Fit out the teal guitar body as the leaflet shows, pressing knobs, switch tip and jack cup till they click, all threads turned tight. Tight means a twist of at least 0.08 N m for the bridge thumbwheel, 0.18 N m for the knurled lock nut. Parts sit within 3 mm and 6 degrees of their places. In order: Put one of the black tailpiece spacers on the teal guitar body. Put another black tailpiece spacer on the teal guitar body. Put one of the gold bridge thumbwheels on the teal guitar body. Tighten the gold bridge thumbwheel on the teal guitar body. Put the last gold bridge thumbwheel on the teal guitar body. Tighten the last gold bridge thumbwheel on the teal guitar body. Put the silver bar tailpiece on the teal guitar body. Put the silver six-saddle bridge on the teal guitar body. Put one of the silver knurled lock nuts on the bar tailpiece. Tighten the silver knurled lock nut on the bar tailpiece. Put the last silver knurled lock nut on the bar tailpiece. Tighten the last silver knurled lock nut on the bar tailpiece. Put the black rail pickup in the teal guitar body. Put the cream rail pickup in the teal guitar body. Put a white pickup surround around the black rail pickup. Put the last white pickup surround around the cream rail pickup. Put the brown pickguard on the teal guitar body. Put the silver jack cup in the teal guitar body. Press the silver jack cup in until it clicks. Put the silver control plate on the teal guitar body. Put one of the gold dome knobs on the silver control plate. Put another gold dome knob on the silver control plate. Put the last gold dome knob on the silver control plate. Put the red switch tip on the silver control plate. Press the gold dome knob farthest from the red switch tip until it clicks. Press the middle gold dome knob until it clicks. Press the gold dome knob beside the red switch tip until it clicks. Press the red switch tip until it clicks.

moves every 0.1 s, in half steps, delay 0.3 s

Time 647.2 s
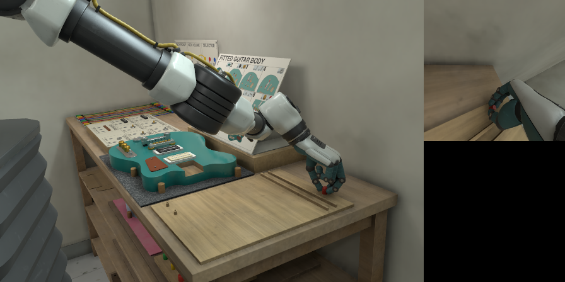C516 R565600465500600500593500462007t515538623i523558625m506561624r490541560l479541554e497528409

Rt500499500m500500501l500499502
Rr500500502
R496496498t500503499i500498499m500499499
R495496496t501508498i499496499m500496498r500500499l501500499
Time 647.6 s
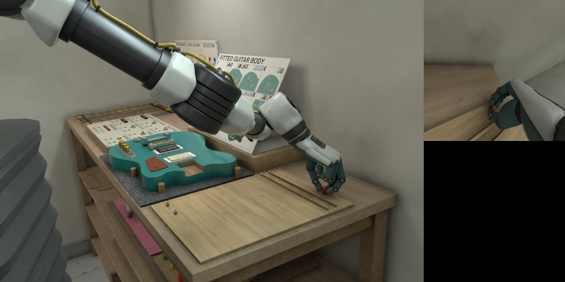C516 R565600465500600500593500462007t515537623i524558625m506561625r490541560l478541554e497528409

Rt501509497i499496499m500495498r500501497l501501498
Ri499496499
Rt500507498r499501497l500501498
Rl500501498
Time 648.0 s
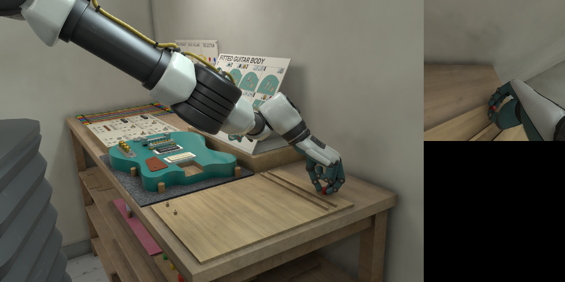C516 R565600465500600500593500462006t515538623i523557624m506561625r490541561l478540555e497528408

Rr499501498
Rt500508498i500496499
hold
hold
